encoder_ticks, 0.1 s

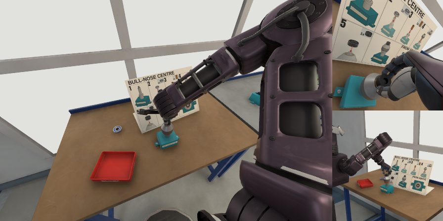R joints 138 33 -141 133 71 -67 124, 439 -154 160, -1 0 -100, 88 -47 -1, 23, tips 14 21 104, 20 57 105, 4 57 105, -8 34 52, -17 33 46. Torso joints 619. Base. Camera 129 -31 527, 69 -26 -67, -36 -93 0
3615,2420,443,3561,2857,1285,3456,23,14,21,104,20,57,105,4,57,105,-8,34,52,-17,33,46,619,0,0,2048

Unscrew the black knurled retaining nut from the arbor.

3557,2624,522,3584,2758,1372,3064,8,14,37,100,19,50,103,5,50,103,-8,34,51,-17,33,45,619,0,0,2048
